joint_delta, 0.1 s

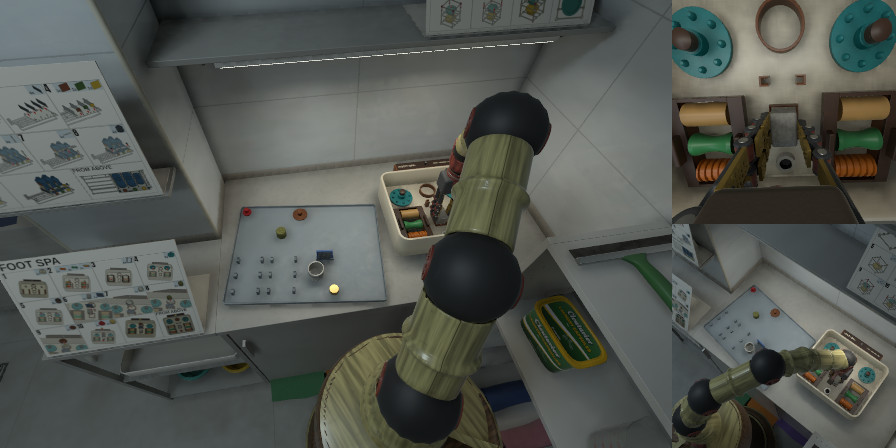R joints 54 30 31 75 0 43 -30, 411 -523 892, 0 0 -100, -40 -92 0, 35. Torso joints 255. Base. Camera 38 145 1738, 50 -32 -81, -54 -84 0

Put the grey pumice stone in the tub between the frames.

R500504502498500496500492
